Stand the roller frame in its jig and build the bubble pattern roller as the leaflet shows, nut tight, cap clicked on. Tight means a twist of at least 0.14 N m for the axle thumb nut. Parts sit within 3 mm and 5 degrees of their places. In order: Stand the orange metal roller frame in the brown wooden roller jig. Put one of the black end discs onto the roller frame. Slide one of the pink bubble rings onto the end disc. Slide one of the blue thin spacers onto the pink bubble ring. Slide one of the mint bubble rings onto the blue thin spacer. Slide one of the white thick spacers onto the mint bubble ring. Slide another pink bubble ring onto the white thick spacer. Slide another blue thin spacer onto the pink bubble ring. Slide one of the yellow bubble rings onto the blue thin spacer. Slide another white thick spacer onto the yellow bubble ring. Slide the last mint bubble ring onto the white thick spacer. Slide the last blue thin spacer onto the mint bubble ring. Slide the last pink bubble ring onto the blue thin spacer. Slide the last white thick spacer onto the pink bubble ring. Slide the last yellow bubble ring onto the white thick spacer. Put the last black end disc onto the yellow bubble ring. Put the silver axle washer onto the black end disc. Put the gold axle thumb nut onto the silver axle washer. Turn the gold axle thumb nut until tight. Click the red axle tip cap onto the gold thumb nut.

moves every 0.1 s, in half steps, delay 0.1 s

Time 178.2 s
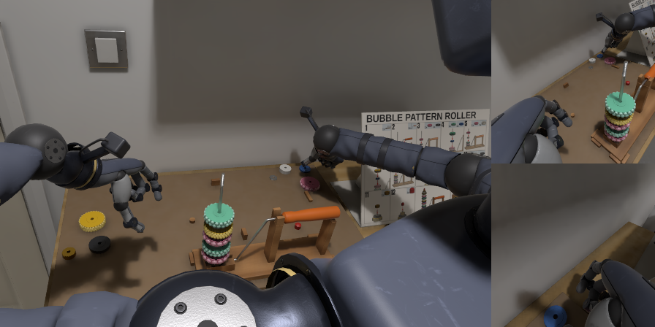C535 R568654476473589536579500561027t516517606i516576607m506544574r490540566l479539560e622598392 L469615369545589491481500402045t515494621i515413622m506457574r490460566l479461559e416566275

R484550519e459514502
R486546520e459514500
R489536512
R494522509
R497510504
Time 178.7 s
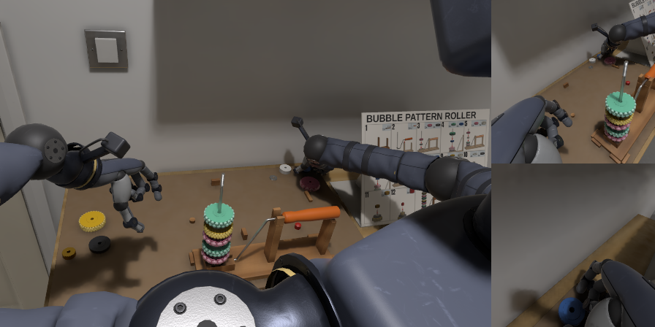C535 R565665480473589536579500561027t516517606i516576607m506544574r490540566l479539560e613601392 L469615369544589491481500402045t515494621i515413622m506457574r490460566l479461559e416566275

hold
R500502500
hold
Rt500504500i500496500
Rt500505500
Ri500495500
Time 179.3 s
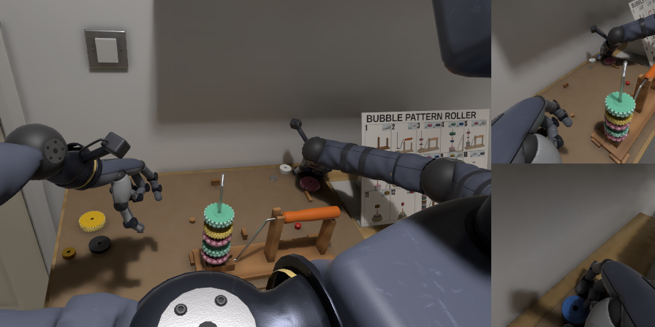C535 R564666481472589536579500561025t517519606i516574607m506544574r490540566l479539560e611602392 L469615369545589491481500402045t515494621i515413622m506457574r490460566l479461559e416566275

Rt500503500i500496500
Ri500496500
Rt500500501i500498500
Rt499500500l500500499
Rt500503499i501496499m500500497r500500497l500500498
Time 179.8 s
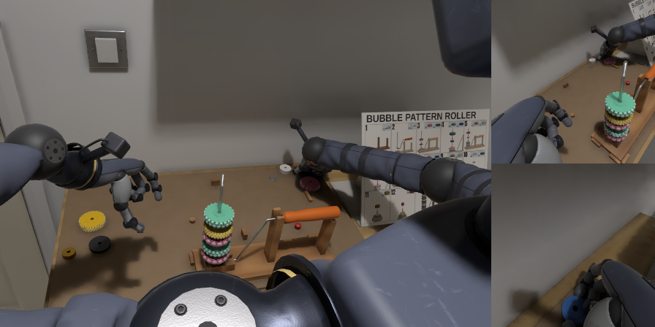C535 R564666481473589536579500561020t517521607i517570607m506544574r490540566l479539560e611602392 L469615369545589491481500402045t515494621i515413622m506457574r490460566l479461559e416566274

R500498500t499506498i501494498l500500497
R500484500m500500497r500500497l501500497
R500464498t500508498i501492497m500500497r499500497
R496442491500496502500m500500497l501501497
R490430480500492500500i501491497m500500497r500500497
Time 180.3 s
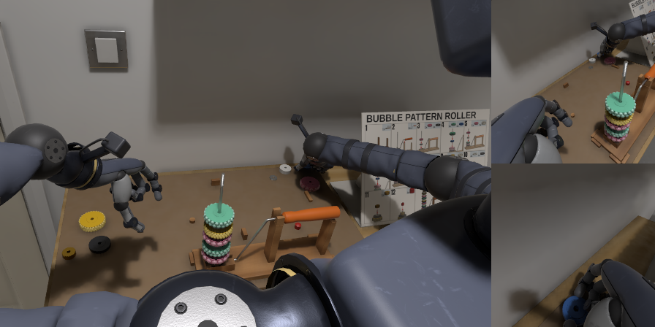C535 R564662480472589536579500561018t516523606i517569607m506544570r490540562l479539556e613600392 L469615369545589491481500402045t515494621i515413622m506457574r490460566l479461559e416566275

R478430459500480500500t501507498m500500497l500500498e548474504
R463440440500470500500m500500497r500501497l500500498e555474499
R458450426500466500500e552478496
R455452422500464500500m500500497r500501498l500501498
R455452422498462500500
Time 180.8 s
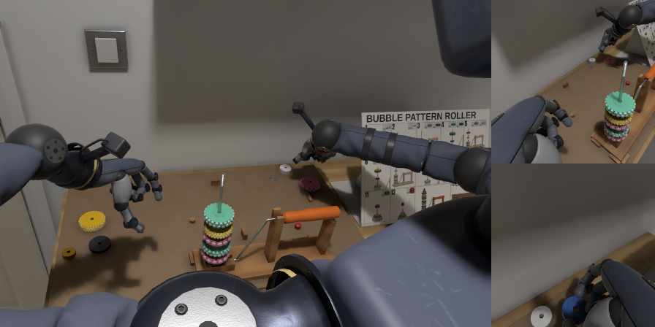C535 R556645466465589530564499577018t517523607i517569608m506544565r490541558l479540553e625594392 L469615369545589491481500402045t515494621i515413622m506457574r490460566l479461559e416567275

R454452423498462500500m500501498r500501498l500501499
R454454423498462502500
R454454423498462502500e523478498
R454452423500462500500e516476501
R454452423500462500500e510478502
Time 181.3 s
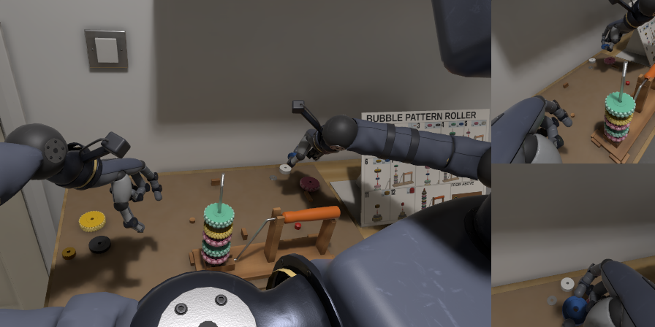C535 R544632445457589516534500594018t517523607i517569608m506545563r490542556l478541551e633590391 L469615369545589491481500402045t515494621i515413622m506457574r490460566l479461559e416566275

R454452423500464500500
R454452423500464500500
R452454423498462500500
R452452423498462502500
R454452423498464502500e488476510
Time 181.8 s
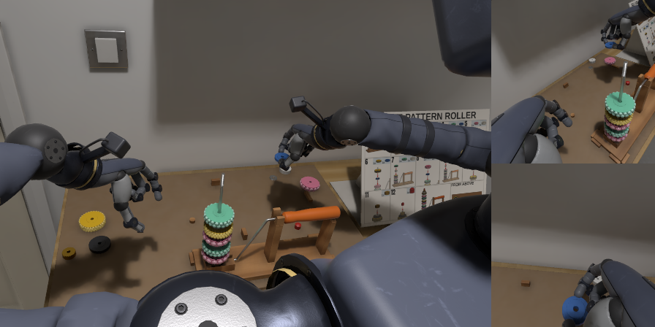C535 R532620424455589501501500600018t517523607i517569608m506545563r490542556l478541551e634585392 L469615369544589491481500402045t515494621i515413622m506457574r490460566l479461559e416566275

R454452423500464500500e481472513
R454452423500462500500
R452452423500462500500 L500500500
R452452423498464500500
R452452423498464500500
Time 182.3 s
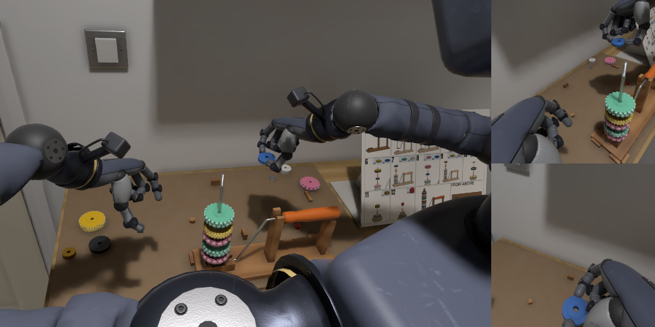C535 R519607402457589486468500595018t517523607i517569608m506545563r490542556l478541551e629579395 L469615369544589491481500402045t515494621i515413622m506457574r490460566l479461559e416566275

R452454425500464500500
R449458427500466502500e449474512
R455476442500478502500
R462492464
R479500484
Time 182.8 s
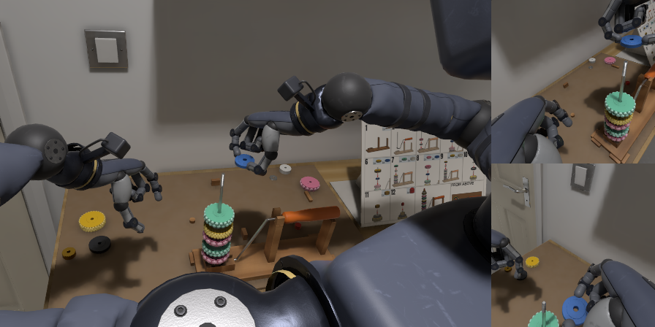C535 R507598384462589475444499583018t517523607i517569608m506545563r490542556l478541551e617573399 L469615369544589491481500402045t515494621i515413622m506457574r490460566l479461559e416567275

R493500496
hold
hold
R489500492505498507500
R479502484512498513500
